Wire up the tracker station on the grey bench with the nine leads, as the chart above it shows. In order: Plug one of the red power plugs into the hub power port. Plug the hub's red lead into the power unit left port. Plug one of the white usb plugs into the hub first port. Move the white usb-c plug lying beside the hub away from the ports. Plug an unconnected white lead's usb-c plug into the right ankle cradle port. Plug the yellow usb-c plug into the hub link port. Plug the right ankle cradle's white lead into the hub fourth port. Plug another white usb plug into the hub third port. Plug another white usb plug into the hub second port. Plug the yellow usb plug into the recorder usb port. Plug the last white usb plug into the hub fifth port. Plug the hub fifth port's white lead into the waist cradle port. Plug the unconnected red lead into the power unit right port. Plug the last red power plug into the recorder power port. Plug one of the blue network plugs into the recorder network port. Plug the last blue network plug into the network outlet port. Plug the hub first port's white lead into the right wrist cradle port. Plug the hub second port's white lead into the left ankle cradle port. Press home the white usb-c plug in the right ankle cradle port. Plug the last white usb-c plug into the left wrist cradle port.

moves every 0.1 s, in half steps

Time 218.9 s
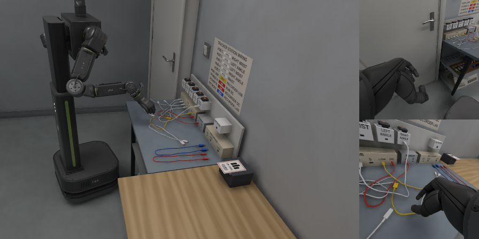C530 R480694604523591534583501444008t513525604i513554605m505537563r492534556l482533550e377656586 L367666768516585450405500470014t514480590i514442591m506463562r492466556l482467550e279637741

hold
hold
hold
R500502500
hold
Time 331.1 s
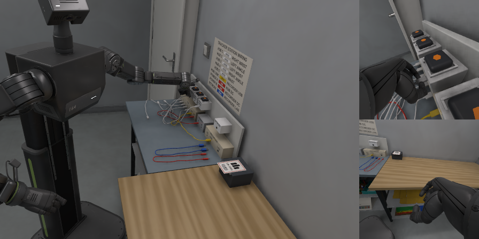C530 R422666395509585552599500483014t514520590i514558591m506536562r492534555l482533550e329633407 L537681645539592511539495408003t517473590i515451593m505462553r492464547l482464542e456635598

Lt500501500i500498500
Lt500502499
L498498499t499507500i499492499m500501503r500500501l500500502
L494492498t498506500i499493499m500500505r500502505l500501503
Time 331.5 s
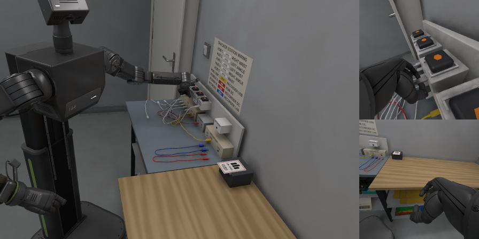C530 R422666395509585552599500483014t514520590i514558591m506536562r492534555l482533550e329633407 L536681645538592511539495408006t517475590i515449593m505463553r492464547l482464542e456635598

L486478492500506500500t498502500i499496499m500500506r500501503l500501504
L472458484503514500500m500500505r500502505l501502505e448492523
L456442465505528496500t499499500i500499500m500500504r500501504e414478538
L446438435509546494500m500500503r500501504l500500501e384474541
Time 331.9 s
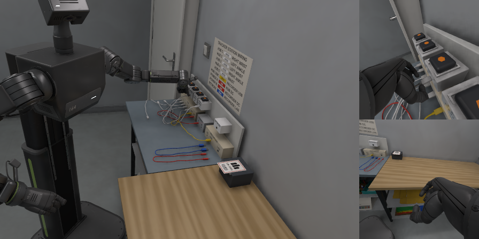C530 R422666395509585552599500483014t514520590i514558591m506536562r492534555l482533550e329633407 L533676643540591510533496406012t515478590i514443592m505463560r492466553l482467548e449634600

L448446403510554493500l500500501e378482529
L460464377508554493500e399494514
L479480362505548494500e430504503
L495496354502542494500l500500501e461510496
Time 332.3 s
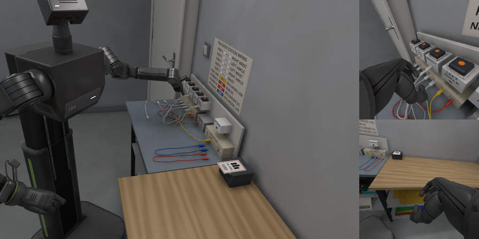C530 R422666395509585552599500483014t514520590i514558591m506536562r492534555l482533550e329633407 L527670629544590504510500401013t514478590i514442592m505463562r492466555l482467549e433632604

L506506349500536493500e485512494
L511514348499532494500e503512492
L516522349499526494500l500501500e532484507
L522528351498520496500e576428529
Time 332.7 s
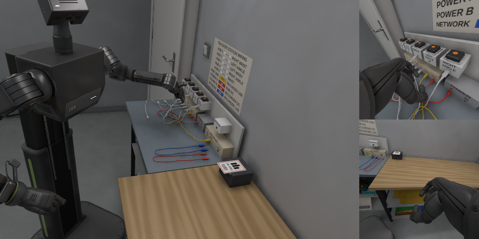C530 R422666395509585552599500483014t514520590i514558591m506536562r492534555l482533550e329633407 L528671606547588497491501400013t514478590i514442592m505463562r492466555l482467550e433633603

L522536361e617382538
L520542377497508500500e642368524
L517544390e653378500
L515540406e647398478
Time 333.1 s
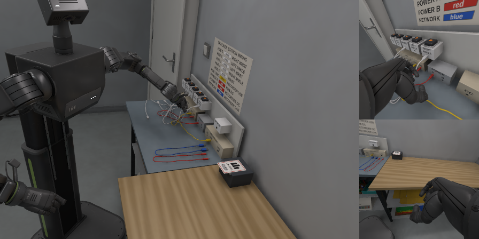C530 R422666395509585552599500483014t514520590i514558591m506536562r492534555l482533550e329633407 L532677583548587493484501401013t514478590i514442592m505463562r492466555l482468550e452616607

L512528431e614430471
L508514459e576452475
L506506479e545470484
Le527476490
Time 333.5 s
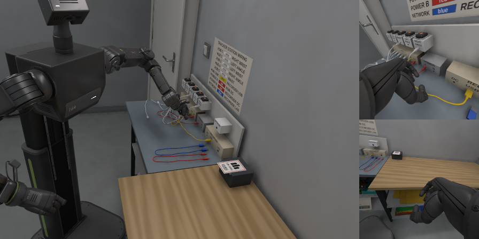C530 R422666395509585552599500483014t514520590i514558591m506536562r492534555l482533550e329633407 L534681573548587492484500401013t514478590i514442592m505463562r492466555l482468550e467608603

hold
hold
hold
hold
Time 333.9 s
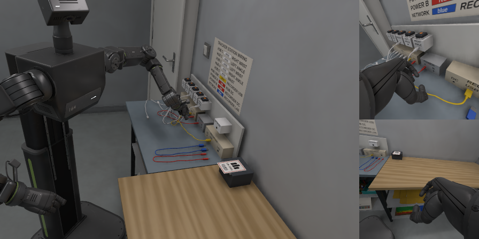C530 R422666395509585552599500483014t514520590i514558591m506536562r492534555l482533550e329633407 L534681573548588492484500401013t514478590i514442592m505463562r492466555l482468550e468606603

hold
hold
L504506485500508500500
L508514469500518500500
L517524448500536500500
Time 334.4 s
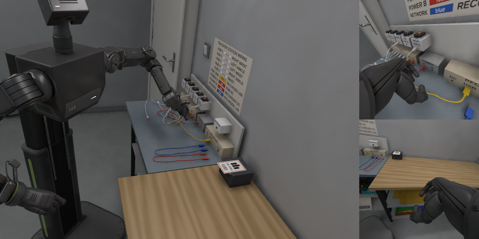C530 R422666395509585552599500483014t514520590i514558591m506536562r492534555l482533550e329633407 L535682571547588491481500402013t514478590i514442592m505463562r492466555l482468550e468608602

L523532430500552500500
L528538413500562497500e500548487
L530542403500564497500
L535546394498548499500
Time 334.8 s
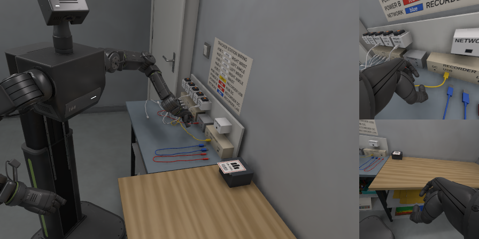C530 R422666395509585552599500483014t514520590i514558591m506536562r492534555l482533550e329633407 L538686561544588480458500409013t514478590i514442592m505463562r492466555l482468550e468616601

L534548391498530499500
L530542403
L523532422
L513518450
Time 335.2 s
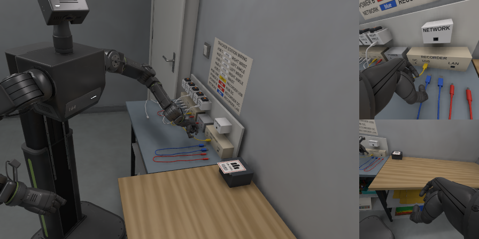C530 R422666395509585552599500483014t514520590i514558591m506536562r492534555l482533550e329633407 L544694544540588472443500418013t514478590i514442592m505463562r492466555l482468550e469631593

hold
L500502490
hold
hold
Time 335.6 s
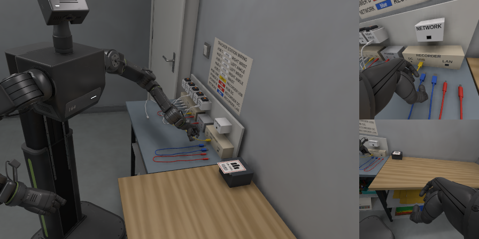C530 R422666395509585552599500483014t514520590i514558591m506536562r492534555l482533550e329633407 L545695541540587472443500418013t514478590i514442592m505463562r492466555l482468550e470634590

hold
L500500500e484524495
Le462550487
Le442576477
Le429590464
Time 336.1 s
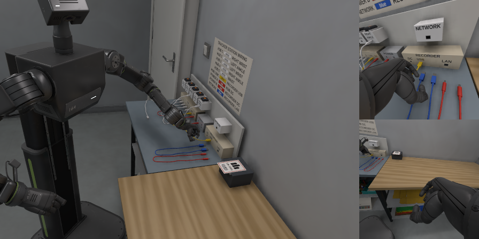C530 R422666395509585552599500483014t514520590i514558591m506536562r492534555l482533550e329633407 L545695540540587472443500418013t514478590i514442592m505463562r492466555l482468550e466639589

Le421598448
Le418602433
Le418600416
Le421596398
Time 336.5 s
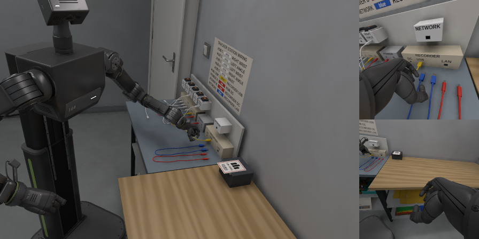C530 R422666395509585552599500483014t514520590i514558591m506536562r492534555l482533550e329633407 L545695540539587471442499418013t514478590i514442592m505463562r492466555l482468550e454654580

Le428588383
Le436578369
Le444566361
Le461546386
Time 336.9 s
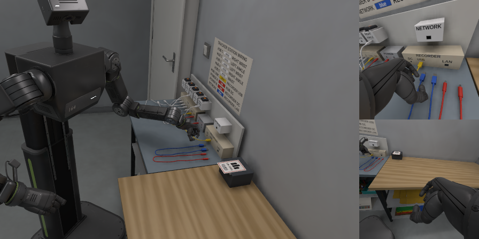C530 R422666395509585552599500483014t514520590i514558591m506536562r492534555l482533550e329633407 L545695541540587471443499418013t514478590i514442592m505463562r492466555l482468550e444667562

hold
hold
hold
hold
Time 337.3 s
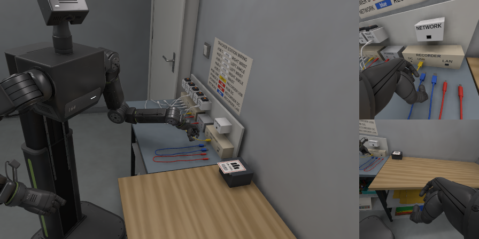C530 R422666395509585552599500483014t514520590i514558591m506536562r492534555l482533550e329633407 L545695541540587472443500418013t514478590i514442592m505463562r492466555l482468550e441670553

hold
L505504494500492500500t500499500i500501500
L512512487500484500500t500498499i500502499
L520520477500468500500t500494498i501506497m500500498r500500498l501499499
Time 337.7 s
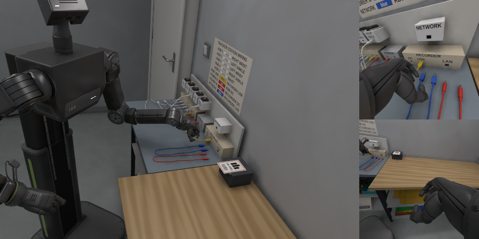C530 R422666395509585552599500483014t514520590i514558591m506536562r492534555l482533550e329633407 L545695540540587473444500417012t514478590i514443592m505463562r492466555l482468550e442670551

L524526471500456500500t500498500i500502500m500501500r499500500l501500500
L526526465500446500500t501495499i501505499m500500499r500500499l500500499
L528526463500442500500t500503502i500498502m500500501r500500501l500500501
L528526463501440498500t500503501m500500501
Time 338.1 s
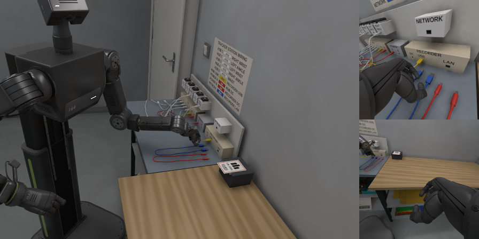C530 R422666395509585552599500483014t514520590i514558591m506536562r492534555l482533550e329633407 L550700536546587484468500405005t515474589i515447591m505463561r492466555l482467549e448671538

L528526463501442498500i499497501
L525524466503450500500
L522518471502464501500
L513512482500478500500
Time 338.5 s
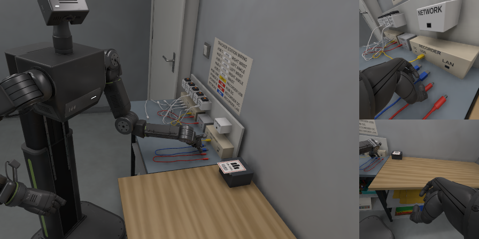C530 R422666395509585552599500483014t514520590i514558591m506536562r492534555l482533550e329633407 L553704531549587497493500400010t515477590i514445592m505464562r492466555l482467550e457668525

hold
hold
hold
hold
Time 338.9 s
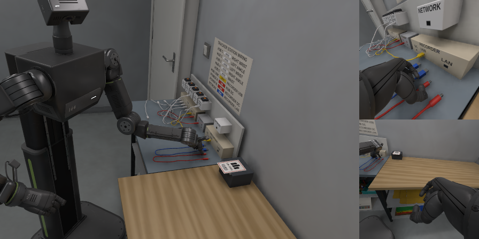C530 R422666395509585552599500483014t514520590i514558591m506536562r492534555l482533550e329633407 L555705530549587500500500400010t515477590i514445592m505464562r492466555l482467550e459667523

hold
hold
L500498503
L499498504
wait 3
L503510500500494500500
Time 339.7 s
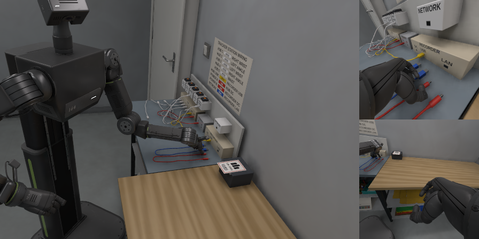C530 R422666395509585552599500483014t514520590i514558591m506536562r492534555l482533550e329633407 L555705530549587500500500400010t515477590i514445592m505464562r492466555l482467550e459667524

L505520496500490500500
L505532496500486500500
L502536497500486500500
L501530498
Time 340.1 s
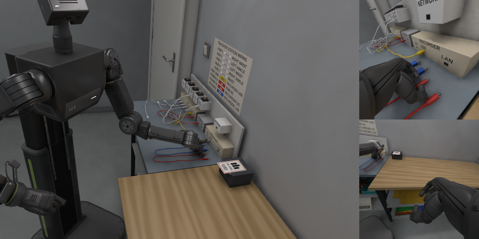C530 R422666395509585552599500483014t514520590i514558591m506536562r492534555l482533550e329633407 L556709529549587503506500400010t515477590i514445592m505464562r492466555l482467550e462665522

L500522500
hold
L499506502
hold
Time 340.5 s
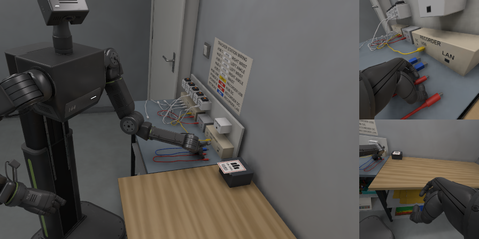C530 R422666395509585552599500483014t514520590i514558591m506536562r492534555l482533550e329633407 L556711529549587504508500400010t515477590i514445591m505464562r492466555l482467550e463664521

Lt500497500i500502500
Lt500495500i501505500
hold
Li500505500
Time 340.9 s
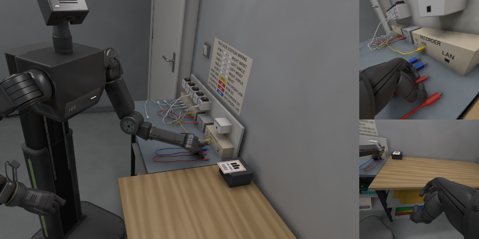C530 R422666395509585552599500483014t514520590i514558591m506536562r492534555l482533550e329633407 L556711529549587504508500400004t515473590i515449591m505464562r492466555l482467550e463664521

Li500505500
Lt499499500i500505500
Lt499502500i500501500
Lt500499498i501502498m500500499r500500499l500500499
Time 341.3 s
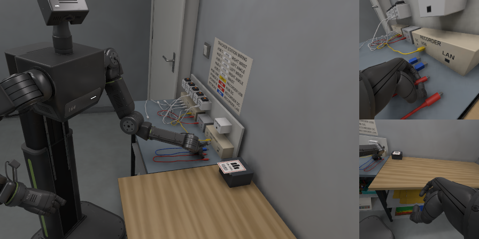C530 R422666395509585552599500483014t514520590i514558591m506536562r492534555l482533550e329633407 L556711529549587504508500400002t515473590i515452592m505464562r492466555l482467550e463664521

Lt500496497i501504497m500500497r500500497l500500498
Lt501494497
Lt500496499m500500497l501500498
Lt500498501i500502500m500500497r500500498l501500498
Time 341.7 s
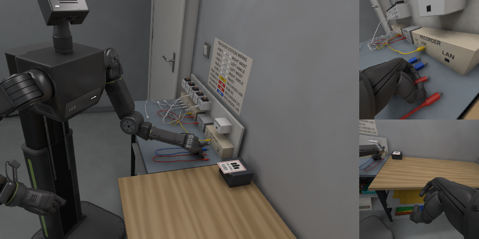C530 R422666395509585552599500483014t514520590i514558591m506536562r492534555l482533550e329633407 L556712529549587504508500400001t515472589i516453591m506464559r492466553l482467548e463664521

Lr500500498
Lm500500498l500500498
Lt500498499r500499499l500499499
hold
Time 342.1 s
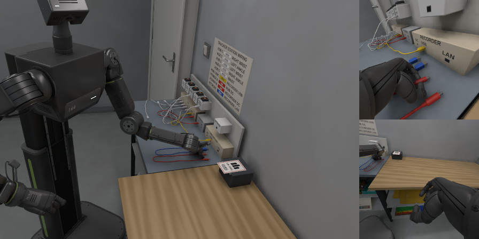C530 R422666395509585552599500483014t514520590i514558591m506536562r492534555l482533550e329633407 L556711529549587504508500400001t515472590i515452592m506464556r492466551l482466546e463664521

Lr500499499
Lt500497499i501504498
L500496503500502500500t500494498i501507497m500499499l500500499
L499488504500504500500t501493497i502508496m500499498r499499498
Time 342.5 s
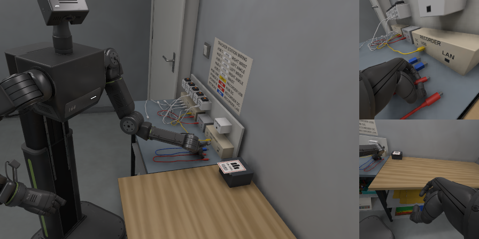C530 R422666395509585552599500483014t514520590i514558591m506536562r492534555l482533550e329633407 L556711529549587504508500400001t515472590i516453591m506463556r492465550l482466545e463664521

L497468508500510500500t501492497i502508496l500500498
L494450518500516500500t501491497i501508496m500500498r500499498
L486440542500520500500l500499499e460520520
L478442573500522500500t501491496i500509495l500499499e451524536
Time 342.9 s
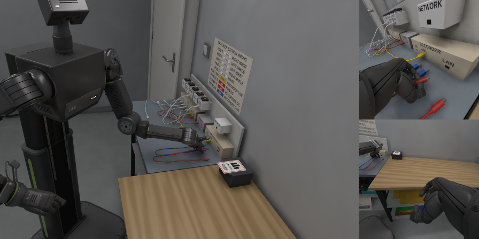C530 R422666395509585552599500483014t514520590i514558591m506536562r492534555l482533550e329633407 L555704532549587500500500400001t514471590i515453592m506463553r492464548l482465543e460666523

L471456598500520500500t502489494i502511493
L466472615500516500500t502487493i503512492
L466486622t502486492i503514491
L466496625498502499500t502487493i502513492m500499499r499499499
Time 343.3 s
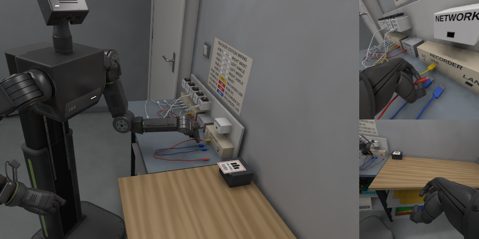C530 R422666395509585552599500483014t514520590i514558591m506536562r492534555l482533550e329633407 L550700549548588496491500400000t515471590i516454592m506463553r492464547l482465543e452670531

L468502626497492498500t502492496i502508495
L471506626494484498500t501492496
L474510625494478498500
L476512625491472498500e501498546
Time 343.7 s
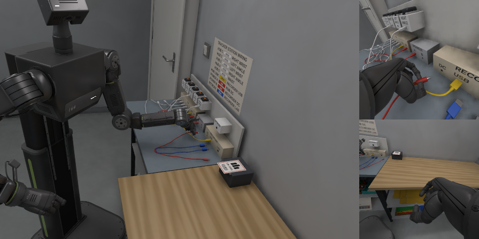C530 R422666395509585552599500483014t514520590i514558591m506536562r492534555l482533550e329633407 L546701565549587496497497400001t515471590i518454592m506462552r491463547l482465543e448671540

L483520622491466498500
L495526616491460498500
L514530595490458500500t502491495i500509494
L530528570493460500500t502489494i500511493
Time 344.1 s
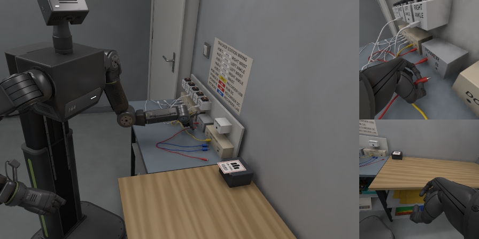C530 R422666395509585552599500483014t514520590i514558591m506536562r492534555l482533550e329633407 L545705585550587502519492402001t515471590i517454592m506462552r491463547l482465543e452670545

L533522542494470501500t503487493i501512492
L526512522497480500500t503485492i502514491
L514504511t503484491i503515490
Lt502485492i503514491
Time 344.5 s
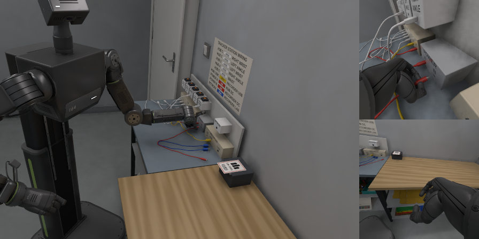C530 R422666395509585552599500483014t514520590i514558591m506536562r492534555l482533550e329633407 L549707589549587506529490405001t515471590i516454592m506462552r491463547l482465543e461667545

Lt501490495i502510494
Lt501492496i501508495
hold
L500500500
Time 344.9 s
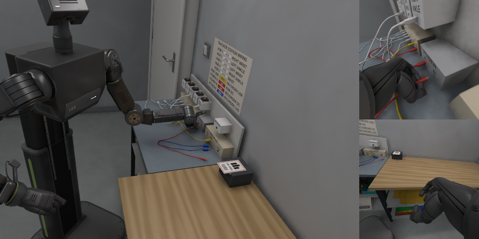C530 R422666395509585552599500483014t514520590i514558591m506536562r492534555l482533550e329633407 L550707589549587506530490405001t515471590i515454592m506462552r491463547l482465543e461666545

hold
L503500500499500502500
L506502499499500504500
L507502500
L509502502
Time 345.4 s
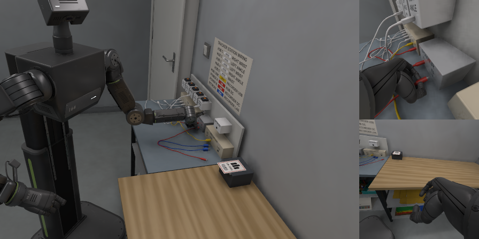C530 R422666395509585552599500483014t514520590i514558591m506536562r492534555l482533550e329633407 L550708589548587506530490405001t515471590i515454592m506462552r491463547l482465543e463666545

L509500504
L509498504
L508498503
L508498503
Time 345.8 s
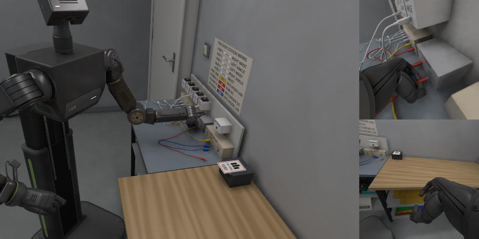C530 R422666395509585552599500483014t514520590i514558591m506536562r492534555l482533550e329633407 L552708590548588506530490405001t515471590i516454592m506462552r491463547l482465543e464665545

hold
hold
Lt501490495i502510494
Lt502488494i503511493
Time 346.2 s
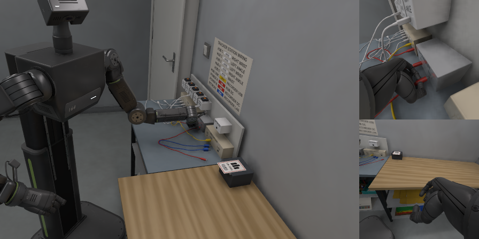C530 R422666395509585552599500483014t514520590i514558591m506536562r492534555l482533550e329633407 L552708590548588506530490405001t515471590i516454592m506462552r491463547l482465543e465665546

Lt502486493i503513491
Lt502485492i503514490
Lt503481488i504518486m500500501
L503498502500496500500t504477484i506521481
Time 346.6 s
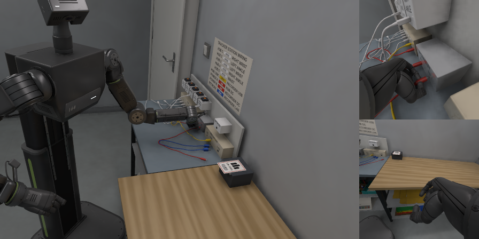C530 R422666395509585552599500483014t514520590i514558591m506536562r492534555l482533550e329633407 L552708590548588506530490405001t515471590i516453592m506462553r491463547l482465543e465665546

L508496503500492500500t504476484i506522481
L510494503500486500500t504475483i506523480e528486483
L516494502500484500500e535482476
L520496503498482499500e542478474
